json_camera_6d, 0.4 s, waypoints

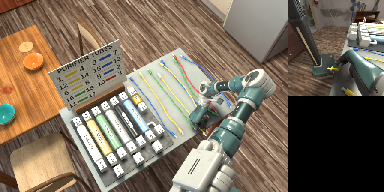R 304 179 1369, 33 83 46, -84 47 -26, 0, tips 16 37 124, 16 57 125, 6 45 63, -10 43 56, -22 41 51. Base. Camera 2092, -1 -50 -87
{"arm": {"position": [0.304, 0.179, 1.369], "rotation": [0.431, 0.298, -0.852, -0.841, 0.475, -0.259], "gripper": 0.000, "thumb": [0.016, 0.037, 0.124], "index": [0.016, 0.057, 0.125], "middle": [0.006, 0.045, 0.063], "ring": [-0.010, 0.043, 0.056], "little": [-0.022, 0.041, 0.051]}, "base": [0.000, 0.000, 0.000]}

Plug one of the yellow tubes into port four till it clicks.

{"arm": {"position": [0.304, 0.180, 1.371], "rotation": [0.431, 0.297, -0.852, -0.841, 0.475, -0.260], "gripper": 0.000, "thumb": [0.016, 0.036, 0.124], "index": [0.016, 0.057, 0.125], "middle": [0.006, 0.045, 0.063], "ring": [-0.010, 0.043, 0.056], "little": [-0.021, 0.041, 0.051]}, "base": [0.000, 0.000, 0.000]}
